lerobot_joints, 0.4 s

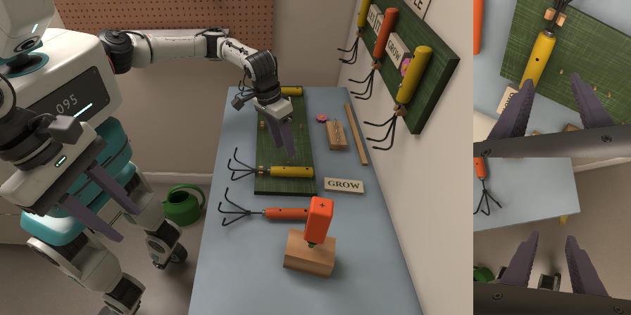R joints 112 46 -75 127 -77 96 -98, 376 -136 1134, 33 11 -94, 5 -99 -10, 40. L joints 63 59 -57 107 67 -90 -85, 517 317 956, 31 1 -95, -77 59 -24, 52. Torso joints 381. Base. Camera 676 -282 1545, -33 62 -71, 90 43 -5
{"right_j1.pos": 112.1, "right_j2.pos": 46.2, "right_j3.pos": -75.4, "right_j4.pos": 127.3, "right_j5.pos": -77.3, "right_j6.pos": 95.9, "right_j7.pos": -97.9, "right_grip.pos": 31, "left_j1.pos": 63.1, "left_j2.pos": 59.3, "left_j3.pos": -56.7, "left_j4.pos": 107.4, "left_j5.pos": 67.0, "left_j6.pos": -90.1, "left_j7.pos": -84.8, "left_grip.pos": 41, "t1.pos": 381.0, "forward.pos": 0.0, "left.pos": 0.0, "turn_left.pos": 0.0}

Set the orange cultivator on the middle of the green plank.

{"right_j1.pos": 112.1, "right_j2.pos": 46.3, "right_j3.pos": -75.4, "right_j4.pos": 127.3, "right_j5.pos": -77.2, "right_j6.pos": 95.9, "right_j7.pos": -98.0, "right_grip.pos": 31, "left_j1.pos": 68.5, "left_j2.pos": 42.3, "left_j3.pos": -62.1, "left_j4.pos": 98.3, "left_j5.pos": 64.7, "left_j6.pos": -95.4, "left_j7.pos": -94.6, "left_grip.pos": 41, "t1.pos": 381.0, "forward.pos": 0.0, "left.pos": 0.0, "turn_left.pos": 0.0}
